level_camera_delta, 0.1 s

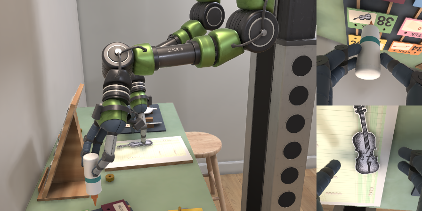R -78 487 1108, -1 100 0, -30 0 95, 86, tips 0 -53 146, 12 50 147, -12 51 147. L -151 367 669, -39 90 -20, 47 0 -88, 25, tips 0 22 145, 12 -19 146, -12 -21 146. Base. Camera 540, -1 33 94, 100 2 0

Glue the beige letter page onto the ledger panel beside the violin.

R481472548496507512504t500498500i500503500m500502499 L500500500500500500485t500485495i500513495m500514495 B500500500
